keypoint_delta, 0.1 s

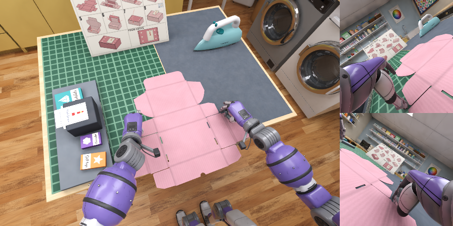R 281 704 363, -28 82 50, -41 -57 71, 0, tips 22 44 81, 18 46 123, 6 44 75, -10 40 66. L -86 683 278, -3 94 35, 9 35 -93, 56, tips 15 2 124, 15 -93 126, 6 -44 74, -10 -40 66. Base. Camera 719, 6 90 44, 100 -6 0

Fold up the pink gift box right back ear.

R502491503500499501501499501t500500500i499501502m500500500r500500500 L498491503499499504500502495t500499500i500500500m500500500r500500500 B500500500
